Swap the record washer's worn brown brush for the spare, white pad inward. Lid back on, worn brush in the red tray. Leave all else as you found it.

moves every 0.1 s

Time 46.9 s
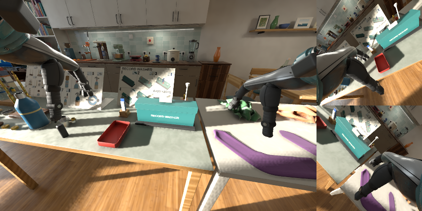C529 R561541312500600500498500600096t515488623i521606624m504606625e623523262 L450530314500600500502500400096t515512623i521394624m504394625e387510265

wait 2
R500501500 L500501500
Re501498498 Le499498499
hold
R500500500e501495497 Le499495497
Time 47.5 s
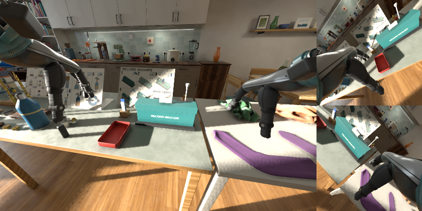C529 R561542313500600500498500600096t515488623i521606624m504606625e623524263 L450531315500600500502500400096t515512623i521394624m504394625e387511265

Re501495496 Le499495497
Re502493495 Le498493496
Re502493495 L500501500e498493496
R500501500e502491494 Le498492496
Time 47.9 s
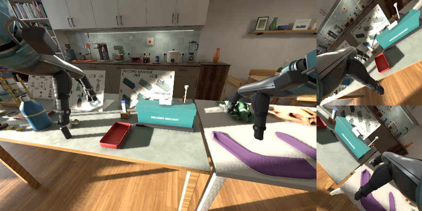C529 R561547316500600500498500600096t515488623i521606624m504606625e623526263 L450536317500600500502500400096t515512623i521394624m504394625e386512266

Re502491494 Le498492496
Re502489493 Le498490495
Re502489493 Le498489495
Re501488493 Le499488495
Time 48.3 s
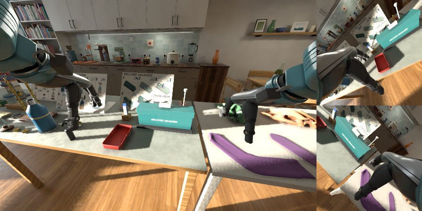C529 R561554320500600500498500600096t515488623i521606624m504606625e624529264 L450543321500600500502500400096t515512623i521394624m504394625e385516269

Re501487493 Le498488494
Re501487493 Le499488495
Re501485493 Le499486494
Re501486493 Le499487495
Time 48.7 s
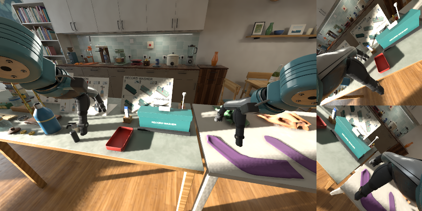C529 R561563324500600500498500600096t515488623i521606624m504606625e624531266 L450552326500600500502500400096t515512623i521394624m504394625e385519271

Re501486494 Le499487495
Re500486494 Le499487495
Re500486494 Le500487496
Re500485494 Le500486496
